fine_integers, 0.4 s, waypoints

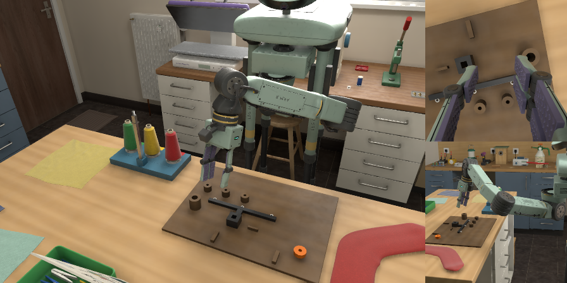R 760 -8 1031, 29 -6 -95, -25 -97 -2, 45. Base. Camera 1388 294 1576, -76 -37 -53, -42 91 -3
75971,-785,103107,30607,-3977,4674,4450,0,0,0

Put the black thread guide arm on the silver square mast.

77687,4692,99578,30918,-264,5389,4450,6,-21,-2
